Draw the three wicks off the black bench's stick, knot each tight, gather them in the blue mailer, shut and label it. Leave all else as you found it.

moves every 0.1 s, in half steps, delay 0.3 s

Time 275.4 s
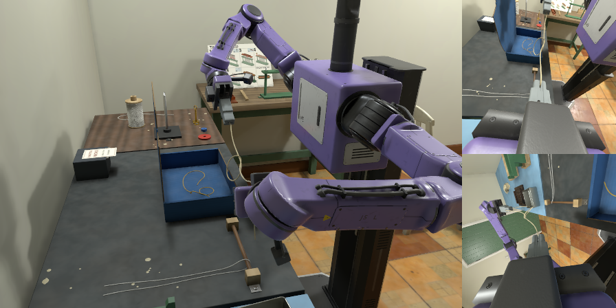C524 R497587497520555418487584553000e519531614 L510594409488547587599500514000e597578383

R468520582 L499496494
R480514549 L499496496498494500500
hold
R494504509
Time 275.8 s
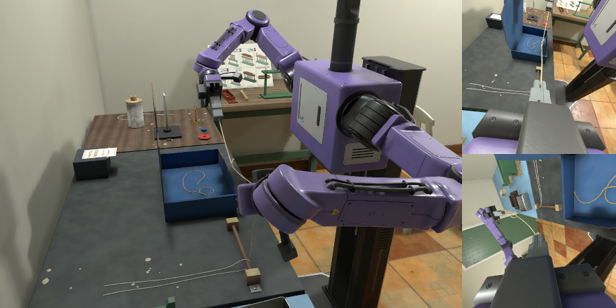C524 R490590514517557419488582555000e526536625 L510593408482549585598500520000e599579383

R497502504502500500500 L500500500
R500500502
hold
hold
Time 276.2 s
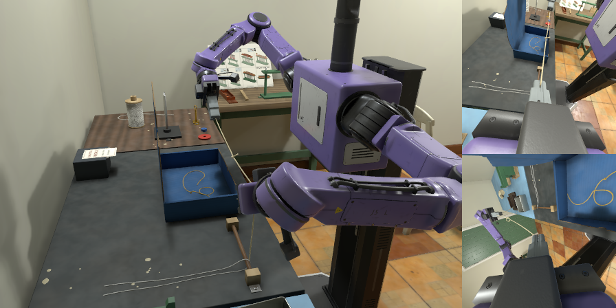C524 R489591517517557420488582556000e527537627 L509593408481550585598500522000e600579383

hold
hold
hold
R500500502 L500500498
